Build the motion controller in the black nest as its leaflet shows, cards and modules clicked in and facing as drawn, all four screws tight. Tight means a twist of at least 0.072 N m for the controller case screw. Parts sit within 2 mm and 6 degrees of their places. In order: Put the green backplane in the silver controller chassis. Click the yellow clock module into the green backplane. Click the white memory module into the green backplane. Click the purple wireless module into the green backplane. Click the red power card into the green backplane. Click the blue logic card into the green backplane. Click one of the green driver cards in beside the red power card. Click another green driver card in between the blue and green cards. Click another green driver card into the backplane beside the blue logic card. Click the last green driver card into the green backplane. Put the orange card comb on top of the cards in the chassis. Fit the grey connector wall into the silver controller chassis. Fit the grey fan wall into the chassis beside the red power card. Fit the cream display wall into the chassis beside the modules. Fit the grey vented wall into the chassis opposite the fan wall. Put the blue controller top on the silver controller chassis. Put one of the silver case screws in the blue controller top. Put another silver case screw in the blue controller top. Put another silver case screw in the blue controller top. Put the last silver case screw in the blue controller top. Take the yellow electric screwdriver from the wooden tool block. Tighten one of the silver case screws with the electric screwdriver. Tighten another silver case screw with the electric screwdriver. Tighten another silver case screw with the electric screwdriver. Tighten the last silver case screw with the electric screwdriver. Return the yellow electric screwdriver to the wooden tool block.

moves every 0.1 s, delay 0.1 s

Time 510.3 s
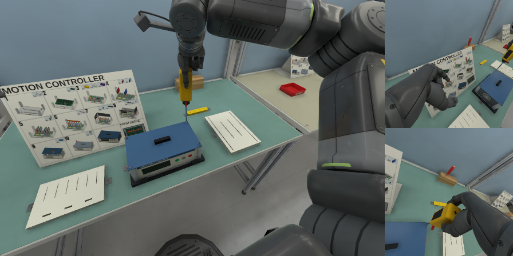C545 R497556363500600501504499600036t514521624i524572625m506573625r490543556l478542551e574517322 L378550322564577503505500400030t515485624i515422626m506456574r490460566l478462559e369541227

R502504499
R502506499t502523494m499489496
hold
R501506500
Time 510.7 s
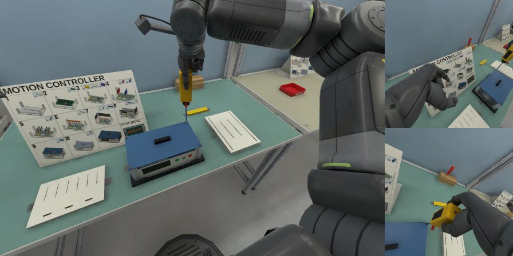C545 R497556363499600502504498600036t514521624i524572625m505573625r490543556l478542551e574517323 L378550322564577503505500400030t515485624i515422626m506456574r490460566l478462559e369541228

Rt503527492i499488497m500486496
Rt503529492i499487497
Rt503530491i499486497m500485495
hold
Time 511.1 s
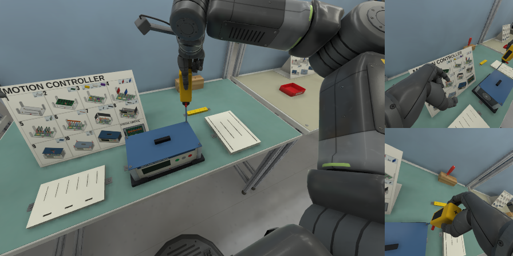C545 R497556363499600502504498600036t514521624i524572625m506573625r490543556l478542551e574517323 L378550323564577503505500400030t515485624i515422626m506456574r490460566l478462559e369541228

hold
hold
Rt504528492i498487497
hold
